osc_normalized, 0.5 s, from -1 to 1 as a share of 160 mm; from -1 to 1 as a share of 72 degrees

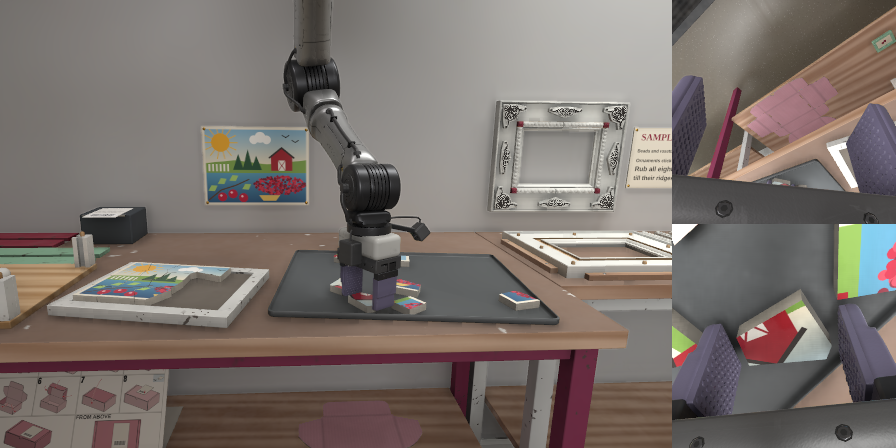R 8 -149 25, 0 0 -100, 12 99 0, 66. L 525 -64 276, 0 0 -100, 0 -100 0, 94. Base. Camera 530 309 292, -68 -70 -21, -71 70 1

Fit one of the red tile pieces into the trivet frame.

[0.000, 0.000, 0.000, 0.000, 0.000, 0.000, -0.12, 0.000, 0.000, 0.000, 0.000, 0.000, 0.000, -1.00, 0.000, 0.000, 0.000]
